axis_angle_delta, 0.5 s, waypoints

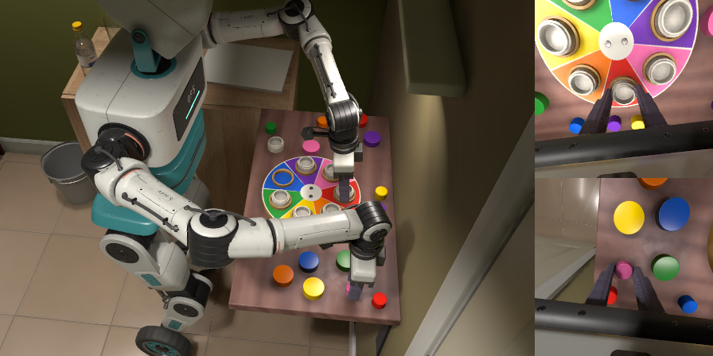R 589 -259 28, 0 0 -100, -12 99 0, 36. L 532 7 42, 13 2 -99, -12 99 0, 44. Base. Camera 527 -854 1094, -14 62 -77, 97 22 0

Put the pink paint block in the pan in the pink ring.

right position: -0.1 0.2 0.7; rotation: 0.00 -1.00 -0.05 0.6; gripper: 2.2
left position: 0.0 0.0 0.6; rotation: 0.39 0.85 -0.37 0.4; gripper: 5.7
base: 0.0 0.0 0.0
